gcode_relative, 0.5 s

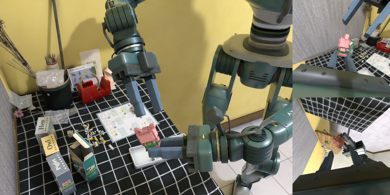R 559 -248 300, 53 53 -66, -85 35 -40, 50. L 595 -219 223, 23 -95 -21, -95 -17 -28, 24. Camera 936 -106 665, -72 -28 -64, -37 93 0

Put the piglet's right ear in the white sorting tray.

T1 G91 G1 X10.8 Y4.5 Z10.8 A-10.5 B9.1 C21.3 S20.3
T2 G91 G1 X0.1 Y0.2 Z0.0 A0.0 B0.0 C0.0 S0.0
